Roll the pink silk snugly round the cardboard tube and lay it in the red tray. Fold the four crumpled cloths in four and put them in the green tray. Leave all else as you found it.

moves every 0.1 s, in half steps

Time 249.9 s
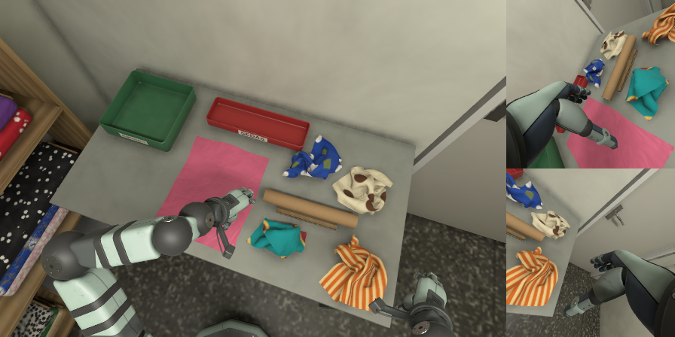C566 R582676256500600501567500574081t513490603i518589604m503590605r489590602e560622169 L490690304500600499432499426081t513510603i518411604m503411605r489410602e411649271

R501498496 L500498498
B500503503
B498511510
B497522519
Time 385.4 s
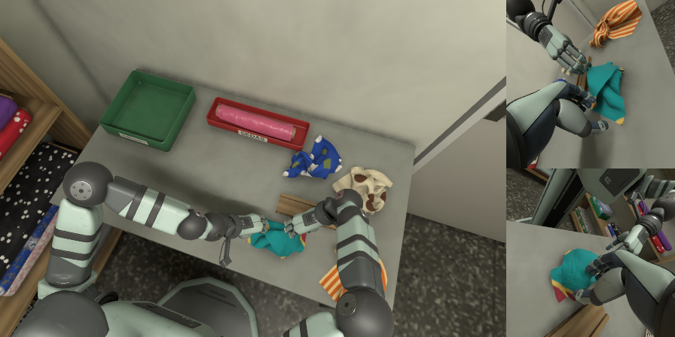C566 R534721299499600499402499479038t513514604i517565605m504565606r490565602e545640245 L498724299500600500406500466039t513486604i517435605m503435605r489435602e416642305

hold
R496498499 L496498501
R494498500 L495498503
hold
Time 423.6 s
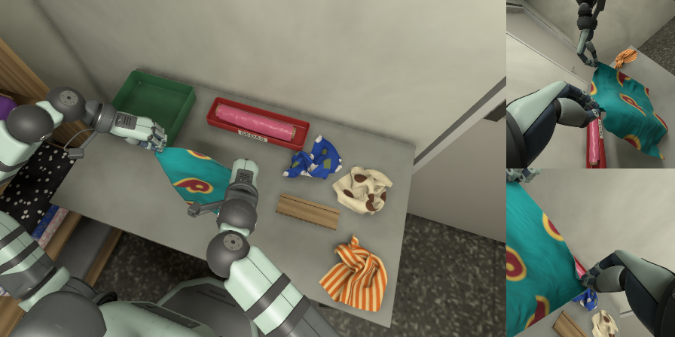C566 R491663318494597525518477596000t511537605i515544606m503542606r490539602e529620227 L441659335522597499403522505000t513463603i518451605m503453604r489456602e358639294

R492478492492496483500e477492517 L487504501500506502500
R495484495495498488500e484496513 L492504500500504502500
hold
hold
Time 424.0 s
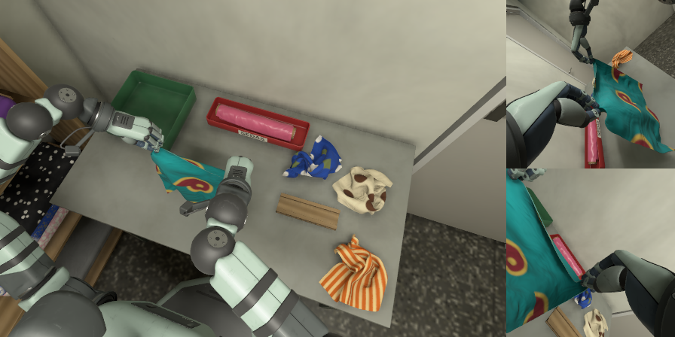C566 R490660317503598520514479597000t511537605i515544606m503542606r490539602e526619229 L439660336521598498403521508000t513463603i518451605m503453604r489456602e358639294

hold
hold
hold
R503500497 L503498495
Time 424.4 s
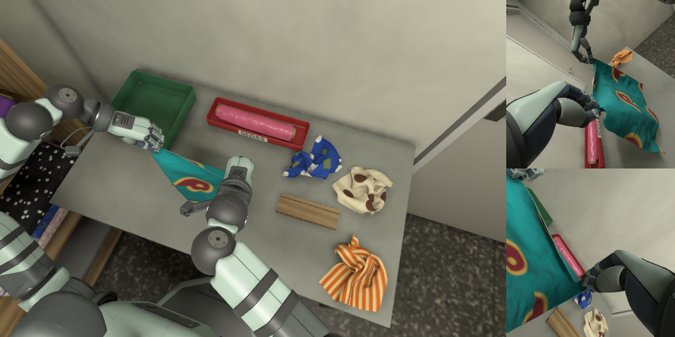C566 R490660317503598521514479597000t511537605i515544606m503542606r490539602e526619229 L439660336521598498403521508000t513463603i518451605m503453604r489456602e358639294

L505498495
R503498497
hold
hold
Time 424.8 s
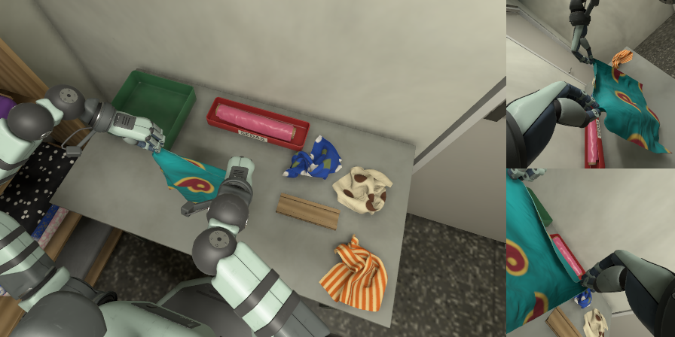C566 R490660317503598521514479597000t511537605i515544606m503542606r490539602e526619229 L439660336521598498403521508000t513463603i518451605m503453604r489456602e359639294

hold
hold
hold
hold
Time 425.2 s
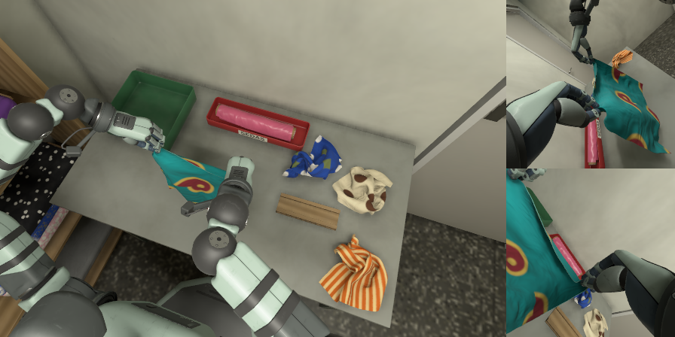C566 R490660317503598521514479597000t511537605i515544606m503542606r490539602e526619229 L439660336521598498403521508000t513463603i518451605m503453604r489456602e359639294

hold
hold
hold
hold
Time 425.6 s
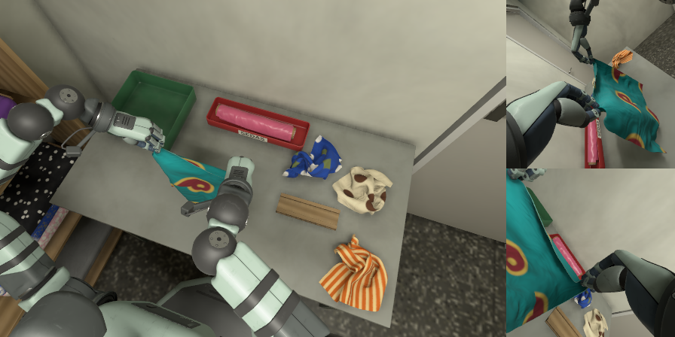C566 R490660317503598521514479597000t511537605i515544606m503542606r490539602e526619229 L439660336521598498403521508000t513463603i518451605m503453604r489456602e359639294

R500508494 L500506494501502502500
R499516489498498500500e512508509 L497516489502502507500
R498524485496498501500e519514515 L496526484501500511500
R498530483e517512513 L496532484501500513500
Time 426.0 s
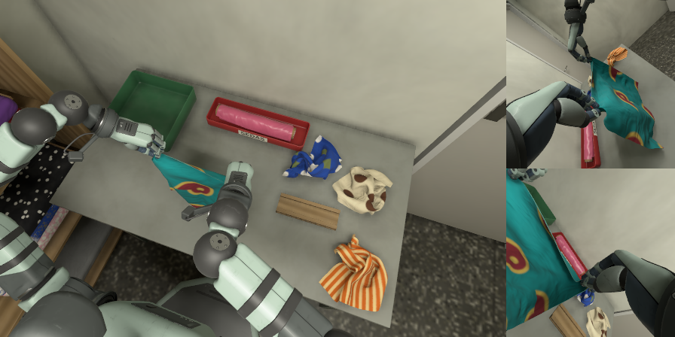C566 R490663316503598519513481597000t511537605i515544606m503542606r490539602e528620231 L438664334516599499402516509000t513463603i518451605m503453604r489456602e358639293

R499534487498500501500e512508511 L499534489501500513500
R501534496e507508514 L501534496501500511500
R504532507498500500500 L504534509
R508532518 L508532518501500502500
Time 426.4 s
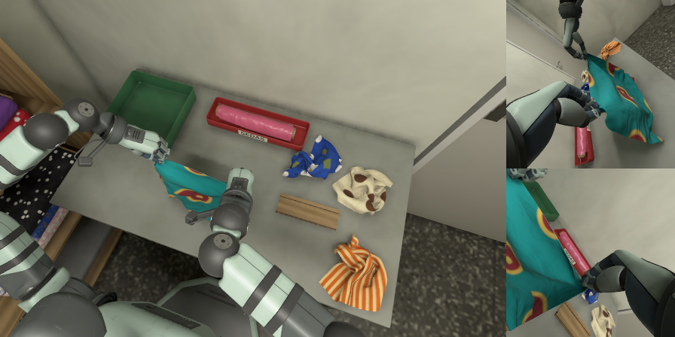C566 R490672316502598517513483598000t511537605i515544606m503542606r490539602e530622233 L438672335509600499401509509000t513463603i518451605m503453604r489456602e359639294

R511530523 L511530523
R511530523 L510528525
R510528525 L510528525
R512528526 L510528525
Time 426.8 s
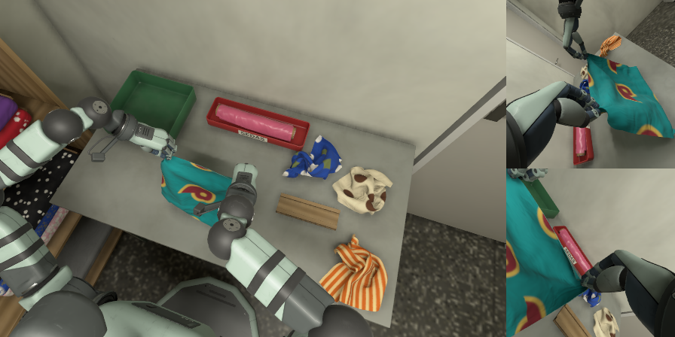C566 R493679322502598517513483598000t511537605i515544606m503542606r490539602e531625238 L441679341509600499401509509000t513463603i518451605m503453604r489456602e362641298

R511526528 L511526528
R511526530 L513524530
R513524530 L513524530
R513524528 L511524530
